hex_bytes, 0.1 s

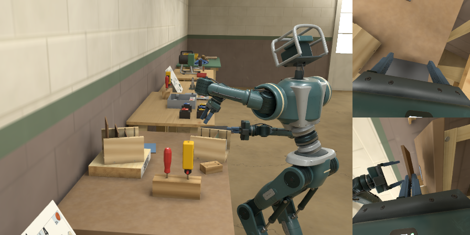R 321 619 2082, -100 0 7, 0 100 -1, 5. L 171 552 2060, -51 86 -8, -13 1 99, 90. Base. Camera 680, 0 25 97, 100 -1 0

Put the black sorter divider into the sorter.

7F87987F7800800800FFD8008008008008008002F0800800800
